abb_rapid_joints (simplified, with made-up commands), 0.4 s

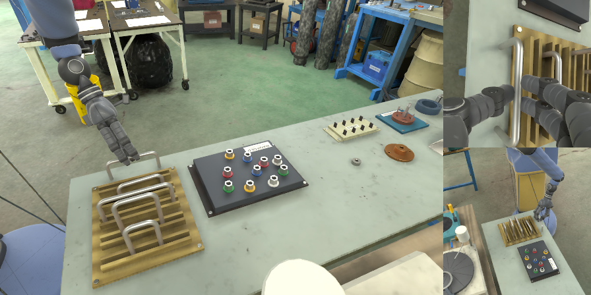R joints 114 -4 -135 124 -73 -10 -72, 613 -81 69, 37 -43 -82, 12 -86 50, 4, tips 0 -14 176, 15 13 178, -15 12 178. Torso joints 624. Camera 759 -699 562, 15 76 -63, 98 -20 -1
MoveAbsJ [114.0,-4.3,-135.0,124.4,-72.9,-9.5,-71.8], v10, fine, tool0;
g_MoveTo 3.7;
Set_thumb [0.0,-13.7,175.7];
Set_index [15.2,13.0,177.7];
Set_middle [-15.2,12.0,177.6];
Set_torso [623.5];

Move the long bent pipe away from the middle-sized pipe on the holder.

MoveAbsJ [114.1,-4.3,-135.0,124.4,-72.9,-9.4,-71.9], v10, fine, tool0;
g_MoveTo 10.9;
Set_thumb [0.0,-17.8,175.8];
Set_index [15.2,17.4,177.8];
Set_middle [-15.2,16.4,177.6];
